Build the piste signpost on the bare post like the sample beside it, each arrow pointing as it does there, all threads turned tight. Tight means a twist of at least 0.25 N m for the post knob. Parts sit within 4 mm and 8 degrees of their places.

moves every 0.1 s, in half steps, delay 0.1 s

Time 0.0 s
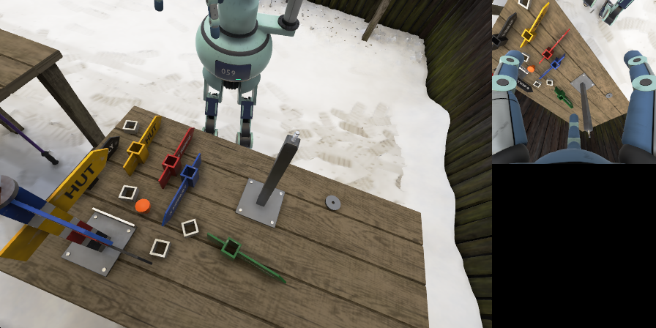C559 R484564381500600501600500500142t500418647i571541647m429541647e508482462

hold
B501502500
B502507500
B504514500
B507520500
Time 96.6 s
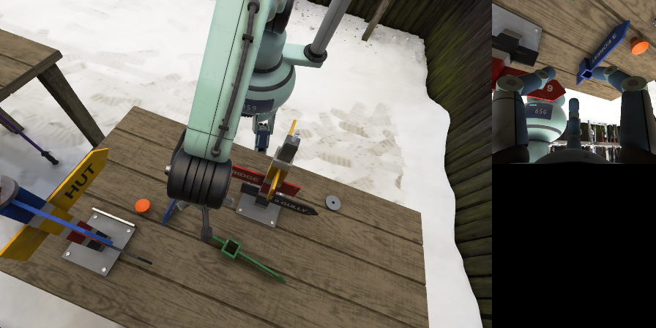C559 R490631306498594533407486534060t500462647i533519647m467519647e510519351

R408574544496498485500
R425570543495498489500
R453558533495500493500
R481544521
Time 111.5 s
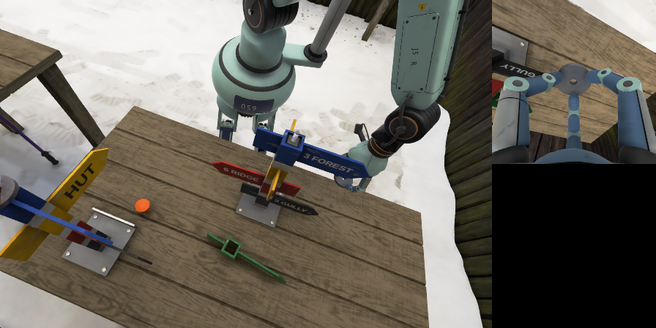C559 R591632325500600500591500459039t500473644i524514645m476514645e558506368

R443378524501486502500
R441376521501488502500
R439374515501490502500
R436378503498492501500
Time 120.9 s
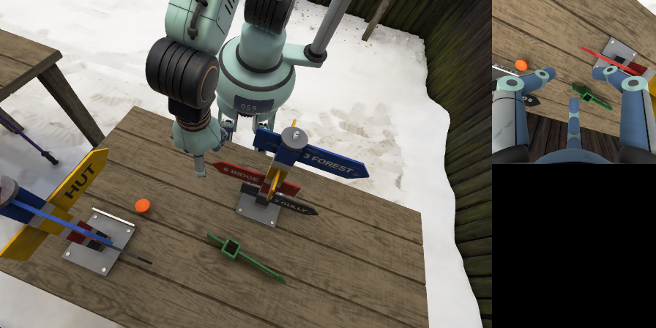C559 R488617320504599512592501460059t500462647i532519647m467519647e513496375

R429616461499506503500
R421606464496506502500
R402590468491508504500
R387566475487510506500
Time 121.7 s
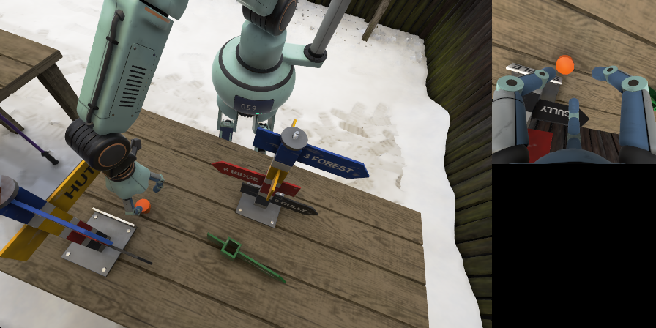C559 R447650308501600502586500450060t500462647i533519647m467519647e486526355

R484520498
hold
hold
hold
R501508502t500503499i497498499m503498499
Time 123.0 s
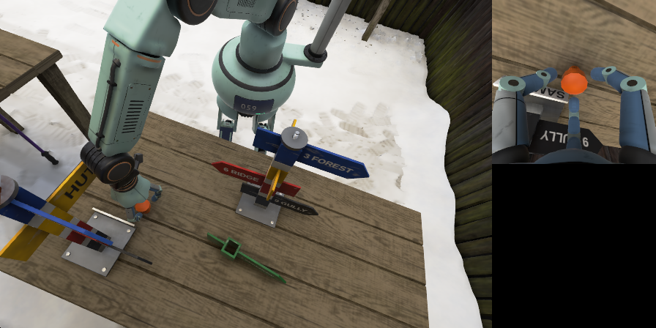C559 R444668308500600500586500450055t500464647i531518646m469518646e480539351

hold
R500500500
hold
Rt500506500i495497500m505497500
Rt500512500i490494500m510494500
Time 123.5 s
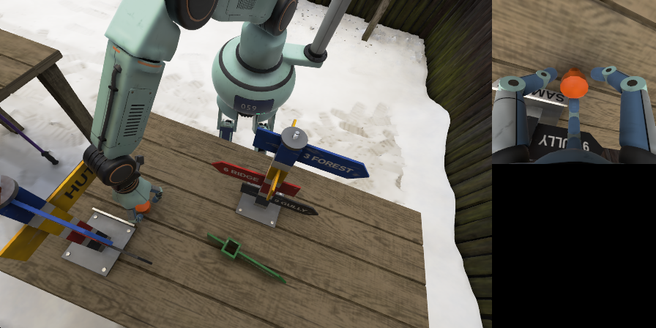C559 R444670308500600500586500450055t500465647i531518646m469518646e480540351

Rt500511500i490494500m510494500
Rt500508498i490494497m510494497
Rt500518492i477487488m523487488
Rt500528484i466481476m535480476
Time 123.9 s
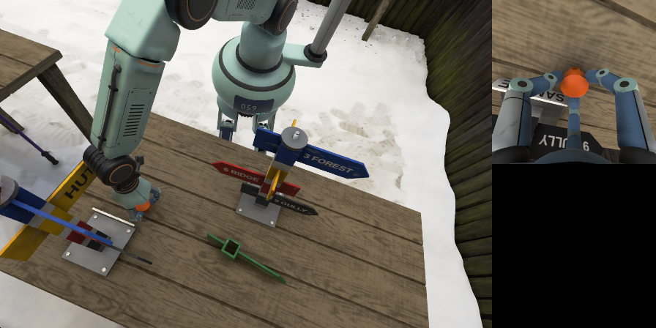C559 R444670308500600500586500450037t500474647i523513647m477514647e480540351

R500498500
R501486502
R503470501t500528485i465479475m535479475
R510444498500494500500t500528484i464479473m536479473
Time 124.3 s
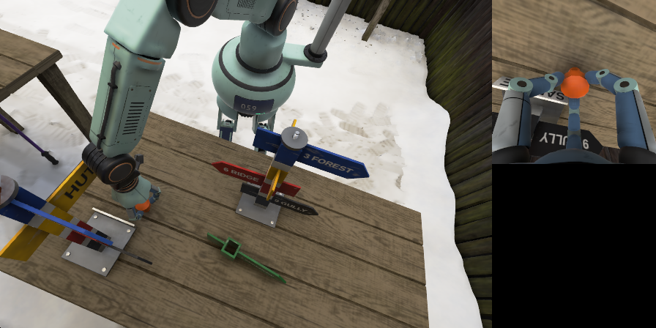C559 R445668309500600500586500450035t500476645i522513646m477513646e480539351

R524420494502488499500
R549406492504476500500
R573404488506466499500
R587412491506460499500
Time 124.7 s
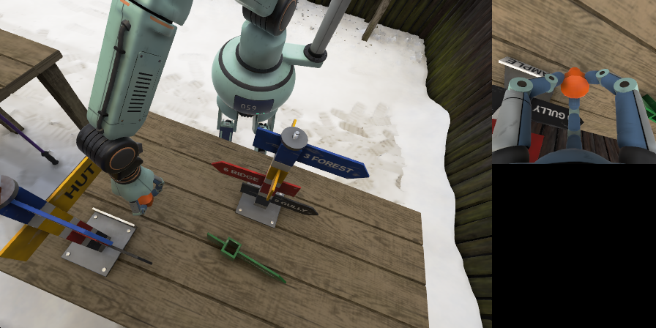C559 R452650307499600502592501462035t500476645i522513646m478513646e487527354

R593416495507454501500
R593420499506452499500
R591422504506452499500
R591420509506450499500
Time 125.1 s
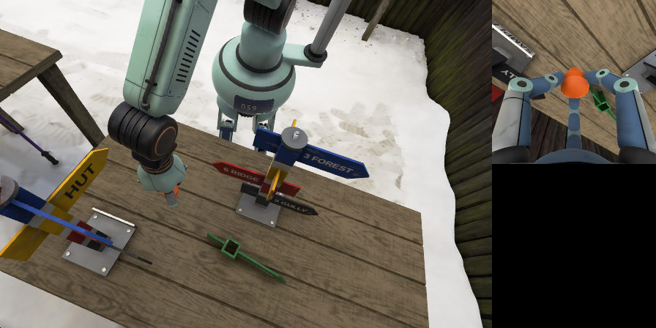C559 R472632307497600505600503495035t500476645i522513646m478513646e501512360

R588414512504450498500
R580410514504450498500
R575404513501450497500
R569402514500454496500
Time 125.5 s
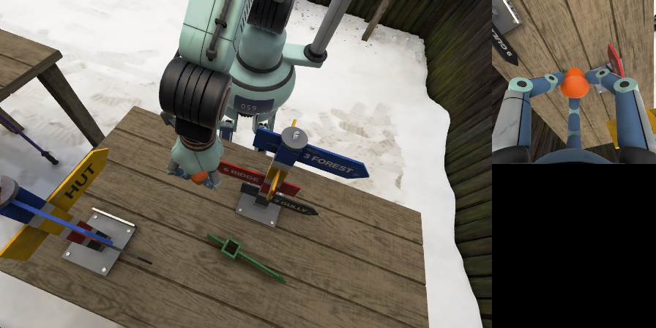C559 R491612310495600506594503533035t500476645i522513646m478513646e514499371

R566398513498454494500
R566394513498452494500
R568398512498452494500
R574402514497452497500
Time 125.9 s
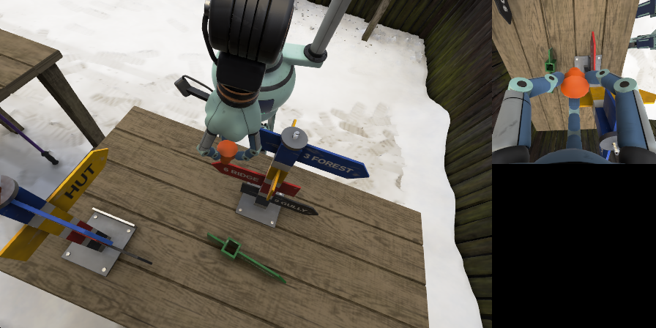C559 R506590313496600502577501564035t500476645i522513646m478513646e522489386

R580410518497450499500
R587424521499448498500
R592440521501448497500
R591462520501450497500
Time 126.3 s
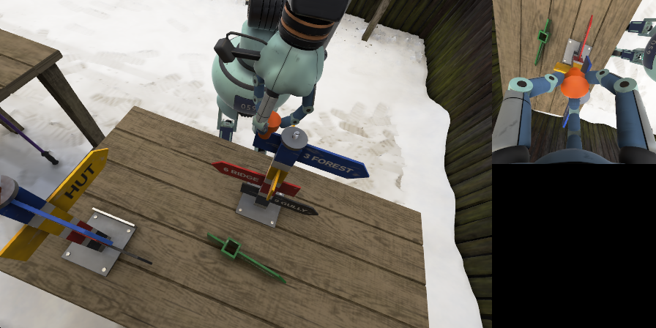C559 R524572318496600499547503588035t500476645i522513646m478513646e527484400

R587484515502456495500
R567500510504470494500
R545506504502480495500
R522506501501490497500
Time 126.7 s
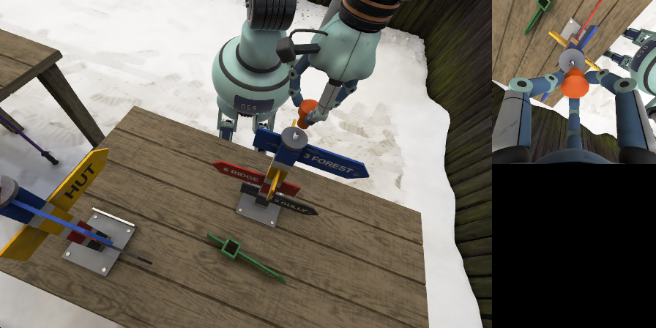C559 R540569321499600500520500598035t500476645i522513646m478513646e528483404

hold
hold
hold
R499500498
R497502497
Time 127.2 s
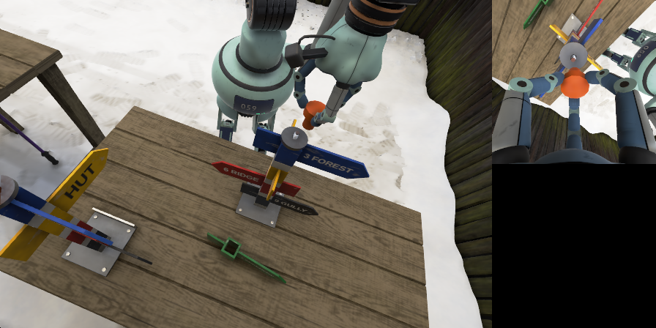C559 R542569321500600500517500599035t500476645i522513646m478513646e528484404

R494502496
R492504497
R489504496
R489504496502500499500
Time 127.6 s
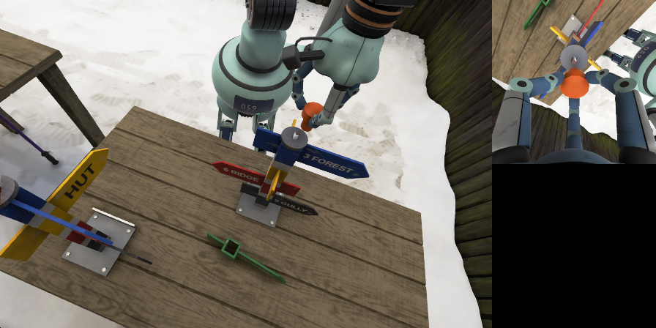C559 R541570320500600500517500599035t500476645i522513646m478513646e528484403

R491504495
R491504495
R491504495
R491504495
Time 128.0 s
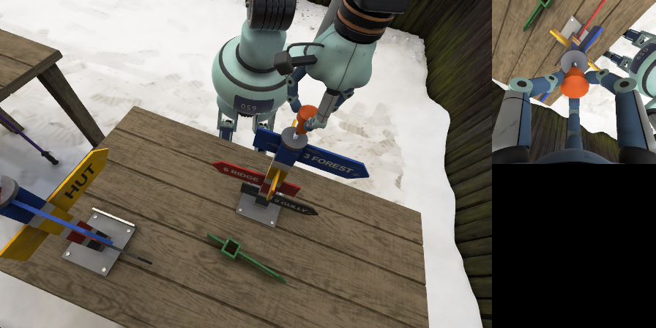C559 R539571319500600501517499599035t500476645i522513646m478513646e528484402

R492506497502500499500
R497508499
R500510500
R500510500
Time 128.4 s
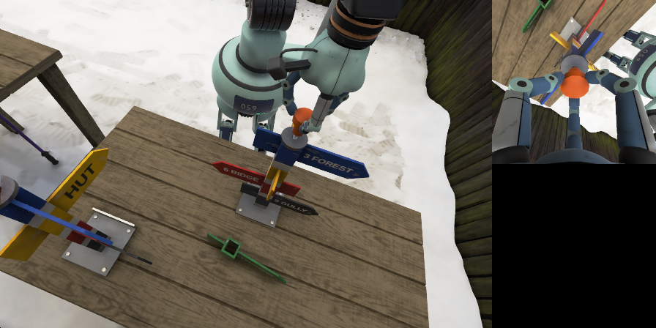C559 R537572319501600502517498599035t500476645i522513646m478513646e528484400

R500512500
R500512500
R500512500
R500510500
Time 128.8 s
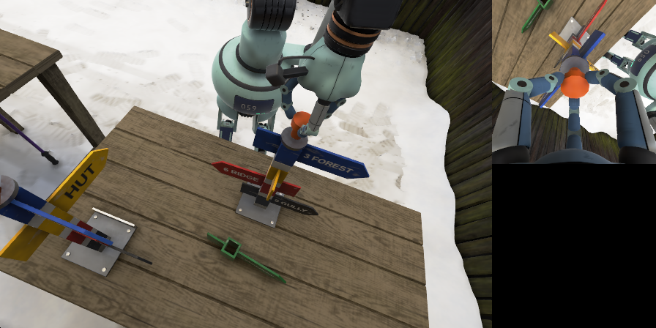C559 R537575319501600502517498599035t500476645i522513646m478513646e528485400

R500500500
hold
Rt500527485i464478473m537479473
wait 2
R500500500
hold
R500500500500522500500t500521490i470482481m531483481
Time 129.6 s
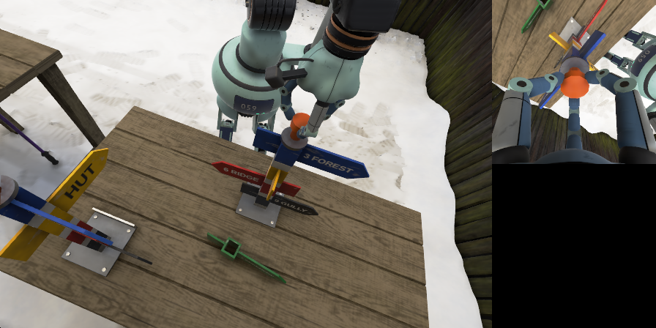C559 R537575319501600502517498598035t500476645i522513646m478513646e528485400

R500500500501552502500t500519492i473484484m528485484
R500500500501578502500
R500500500500596500500
R500502500500604500500t500520491i471484483m528484483
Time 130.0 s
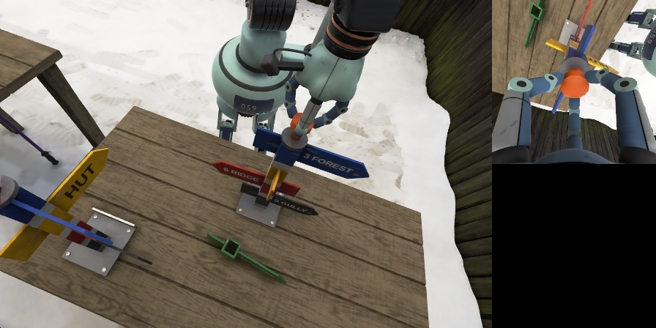C559 R537575319500600502550499587035t500475646i523512646m478514646e529485400

R500502500501606502500t500524488i467483479m531482479
R500500500501606502500t500527486i464481475m534480476
R500500500500604500500t500529484i462480472m536479473
R502500499500606500500
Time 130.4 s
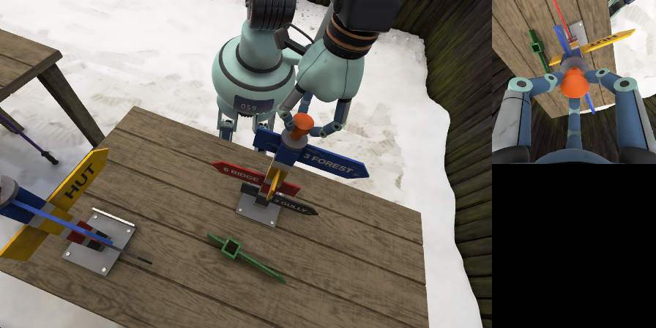C559 R537575319500600501599500515035t500475646i523512646m478513645e528484400

R502500499500606500500
R501500497500608500500
R501500497500606500500
R501500497500606500500
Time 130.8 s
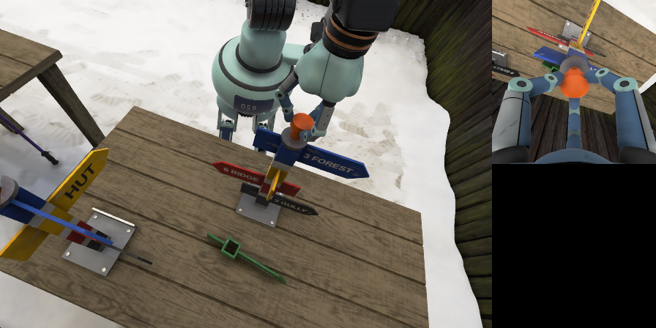C559 R537575319500600502585501448035t500475646i523512646m479513645e528485400

R501500497500608500500
R501500497501608502500
R501500497501604502500
R501500497500606500500
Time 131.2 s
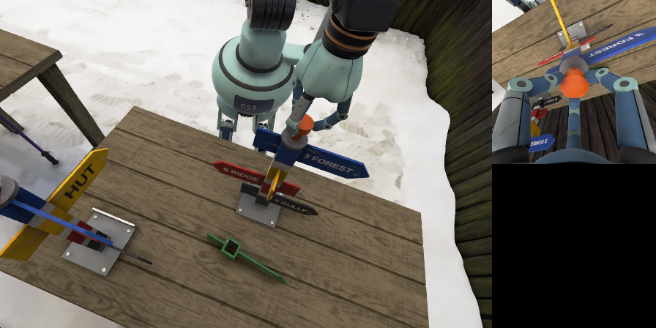C559 R537575319500600502521502402035t500475646i523512646m478513645e529485400

R501500497500606500500
R500500496501606502500
R500500496501606502500
R500500496499608503500
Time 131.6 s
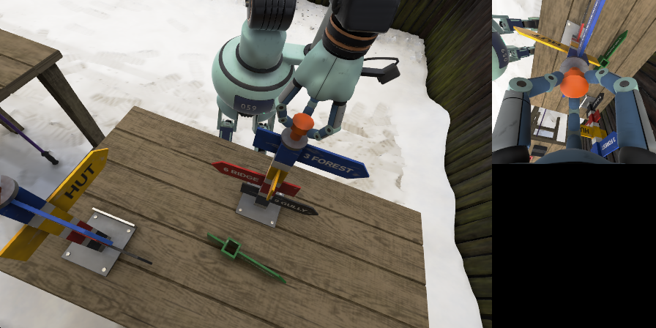C559 R537575319501600502445502417035t500475646i523512645m478513645e529485399

R498500496499606503500i463481473
R498500496501604502500
R498500496501606502500
R499500498499608503500
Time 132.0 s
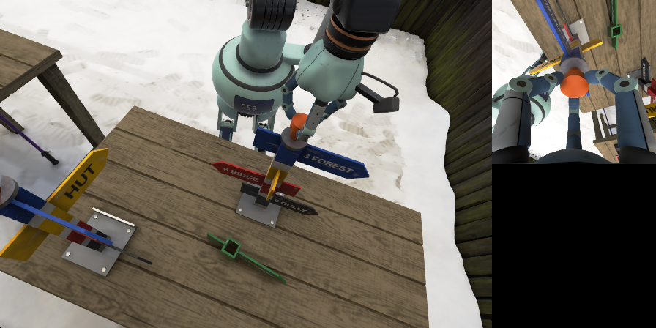C559 R538575319500600502402501482035t500475646i523512645m478513645e529485399

R499500498499606503500
R499500498501604502500
R497500499501606502500
R497500499501596502500
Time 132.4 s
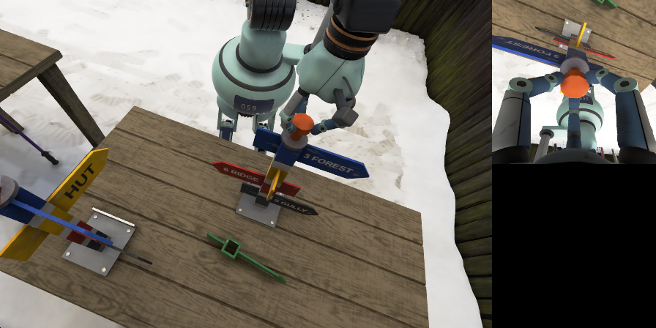C559 R538575319500600502419499559035t500476645i523513645m478513645e529485400

R499500498500582500500
R499500498500552500500
R497500499501522502500
hold
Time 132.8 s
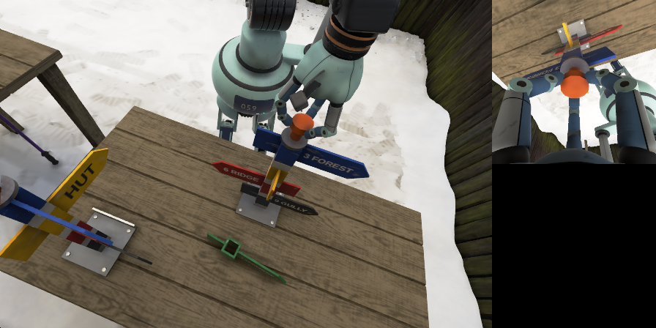C559 R538575319501600501466499594035t500476645i523513645m478513645e528485400

hold
Rt500519491i474486485m525485485
Rt500505499i493496498m507496498
R500500500500498500500t500498500i501501500m499501500
R500502500500492500500t500497500i503501500m498501500
R500502500502466499500t500496500i504502500m497502500
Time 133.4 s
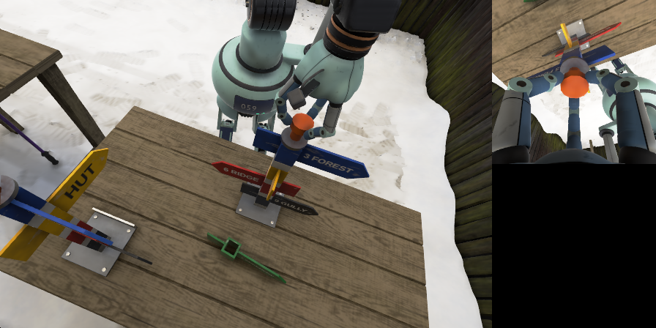C559 R538575319500600501468499595038t500474646i524514646m476514646e529485400

R500500500502436499500t500497500i503501500
R499500498499412498500
R500500500499396498500t500497500i501501500m498501500
R498500501499394498500i501501500m498501500
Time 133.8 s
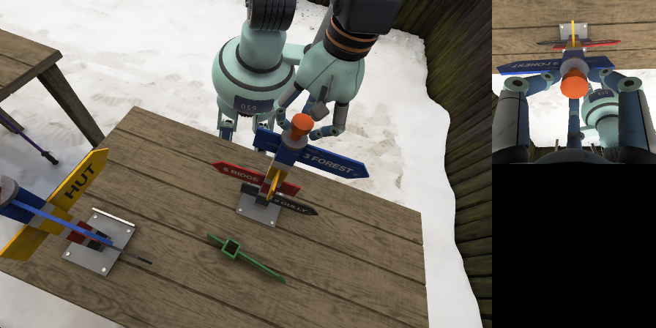C559 R537575319500600502430499572045t500470646i527515646m474516646e529485399

R500500500499394498500t500497501i501501501
R500500500500394500500
R500500500500390500500
R500500500499390498500i501500500m499500500
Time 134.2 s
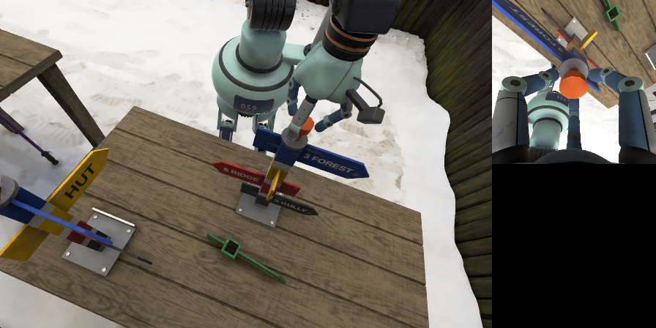C559 R537575319500600502400500499050t500467647i528516647m472517646e529485399

R500500500499390498500
R500500500499392498500
R500500500500392500500
R500500500500392500500
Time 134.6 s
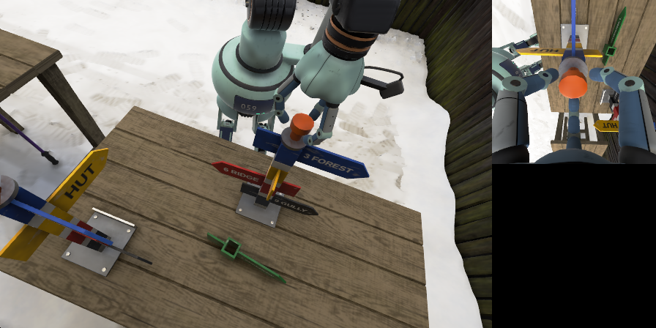C559 R537575319500600501433501426051t500467647i529516647m471517646e529485400

R500500500501392497500
R500500500501390497500
R500500500500390500500
R500500500500392500500
